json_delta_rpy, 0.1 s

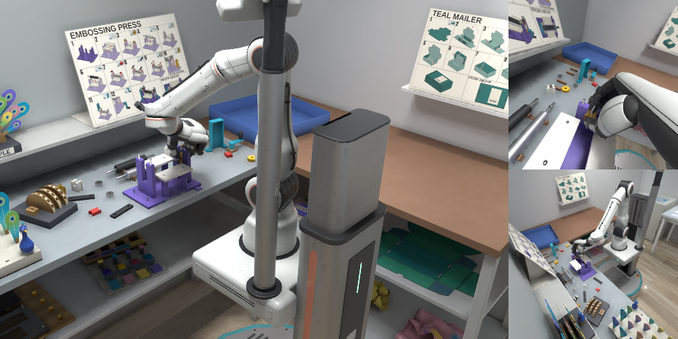R 516 -72 101, 35 -11 -93, -1 -99 12, 14, tips 22 49 176, 34 86 178, 9 84 177, -14 61 80, -31 59 72. Base. Camera -752 971 889, 60 -66 -46, -73 -68 2

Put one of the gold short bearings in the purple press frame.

{"arm": {"position": {"x": -0.4, "y": -0.1, "z": -2.4}, "grip": 0.00}}
